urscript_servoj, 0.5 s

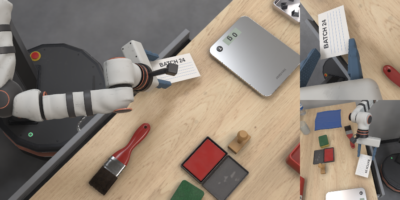R joints -4 64 96 -104 55 -18, 459 -302 976, 54 23 -81, 35 -94 -4, 75. Torso joints 852. Camera 416 -849 2182, 0 38 -92, 100 -3 -1
servoj([-0.0674, 1.1092, 1.6732, -1.8164, 0.9625, -0.3223])
rq_move(56)
set_torso([0.852])

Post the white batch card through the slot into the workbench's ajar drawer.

servoj([-0.1139, 1.2232, 2.1284, -2.0983, 1.2350, 0.5076])
rq_move(82)
